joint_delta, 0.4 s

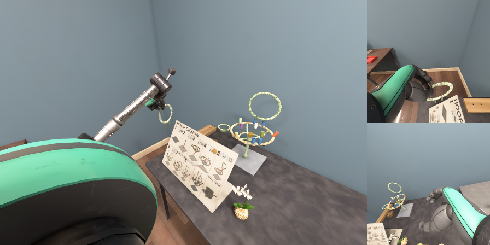R joints 0 63 35 127 93 -66 60, 431 -265 498, 20 81 -55, 97 -23 0, 60, tips 15 9 124, 24 85 125, 7 85 125, -10 40 66, -21 39 60. L joints 2 67 26 107 24 -104 106, 417 626 392, 46 18 -87, 31 -95 -3, 2, tips 15 -40 124, 24 -56 124, 5 -56 125, -10 -43 56, -22 -42 51. Torso joints 304. Base. Head 48 28. Camera 91 68 665, 56 66 -50, 74 -67 -5

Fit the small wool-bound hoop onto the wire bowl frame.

R499499500500500500499501t500500500r500500500l500500500 L730585248519618527514498t503477490i497513494m500513494r500500500l501500501 B500500500 E500500
